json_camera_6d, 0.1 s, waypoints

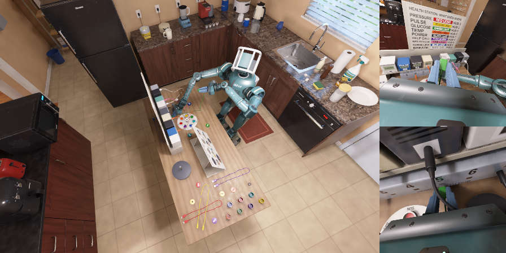R -182 -122 1827, -56 63 55, -37 -78 52, 17. L 94 -316 1429, -94 10 33, 9 -85 52, 17. Base. Camera 1508, -8 -53 -84
{"right": {"position": [-0.182, -0.122, 1.827], "rotation": [-0.747, -0.087, -0.659, -0.365, -0.775, 0.516], "gripper": 0.017}, "left": {"position": [0.094, -0.316, 1.429], "rotation": [-0.335, -0.519, -0.787, 0.094, -0.849, 0.520], "gripper": 0.017}, "base": [0.000, 0.000, 0.000]}

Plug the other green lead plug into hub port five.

{"right": {"position": [-0.194, -0.118, 1.824], "rotation": [-0.742, -0.092, -0.664, -0.365, -0.775, 0.516], "gripper": 0.000}, "left": {"position": [0.094, -0.316, 1.429], "rotation": [-0.335, -0.519, -0.787, 0.094, -0.849, 0.520], "gripper": 0.000}, "base": [0.000, 0.000, 0.001]}
